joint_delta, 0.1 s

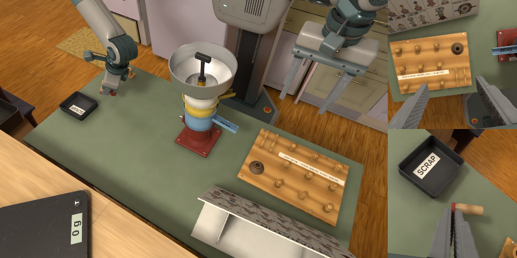R joints 103 35 -124 111 -101 90 -45, 569 -324 51, 5 -51 -86, -87 -45 21, 6. L joints 123 55 -103 113 112 -96 58, 512 310 302, 0 0 -100, 2 -100 0, 80. Torso joints 532. Base. Camera 970 275 716, -51 -28 -82, -50 87 2

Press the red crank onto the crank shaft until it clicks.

R492489534472565471390494 B500500500
